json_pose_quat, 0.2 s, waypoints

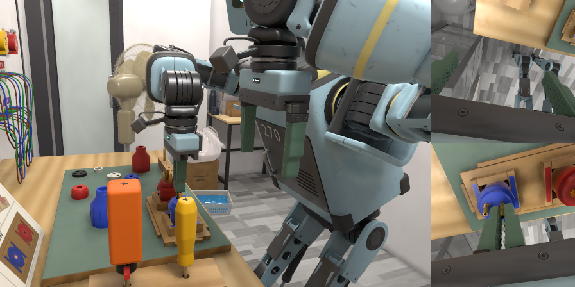R 424 95 122, 0 0 -100, 0 -100 0, 6. L 360 333 256, -1 0 -100, 0 -100 0, 110. Base. Camera 593 705 383, -37 -90 -25, -93 37 5
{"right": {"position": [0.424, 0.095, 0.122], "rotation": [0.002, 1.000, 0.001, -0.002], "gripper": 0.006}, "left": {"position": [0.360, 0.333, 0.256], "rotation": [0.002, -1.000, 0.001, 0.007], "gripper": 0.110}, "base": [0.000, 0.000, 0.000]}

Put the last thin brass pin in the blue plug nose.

{"right": {"position": [0.424, 0.095, 0.106], "rotation": [0.002, 1.000, 0.000, -0.002], "gripper": 0.000}, "left": {"position": [0.360, 0.332, 0.256]}}
